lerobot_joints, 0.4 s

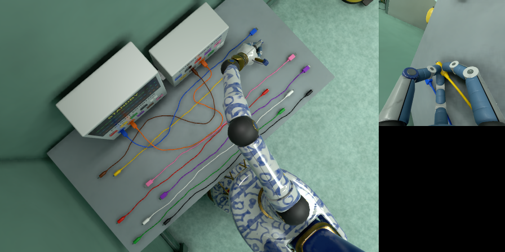R joints 3 67 -30 76 132 -34 116, 591 -402 22, 4 -81 -58, 0 58 -81, 7, tips 0 -9 144, 12 2 145, -12 3 146. Torso joints 551. Base. Camera 454 126 1274, 6 -5 -100, -66 -75 0
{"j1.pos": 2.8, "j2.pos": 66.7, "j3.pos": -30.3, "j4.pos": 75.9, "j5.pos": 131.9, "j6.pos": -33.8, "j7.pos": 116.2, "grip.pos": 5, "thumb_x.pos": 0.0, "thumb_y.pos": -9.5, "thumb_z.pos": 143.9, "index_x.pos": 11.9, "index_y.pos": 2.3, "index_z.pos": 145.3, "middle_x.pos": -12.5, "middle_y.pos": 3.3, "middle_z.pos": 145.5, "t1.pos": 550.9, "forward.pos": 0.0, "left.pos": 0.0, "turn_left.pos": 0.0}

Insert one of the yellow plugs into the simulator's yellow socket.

{"j1.pos": 2.9, "j2.pos": 64.8, "j3.pos": -29.9, "j4.pos": 76.5, "j5.pos": 131.9, "j6.pos": -34.5, "j7.pos": 114.9, "grip.pos": 0, "thumb_x.pos": 0.0, "thumb_y.pos": -8.0, "thumb_z.pos": 143.1, "index_x.pos": 1.0, "index_y.pos": 0.7, "index_z.pos": 140.4, "middle_x.pos": -0.6, "middle_y.pos": 0.3, "middle_z.pos": 139.6, "t1.pos": 551.0, "forward.pos": 0.0, "left.pos": 0.0, "turn_left.pos": 0.0}
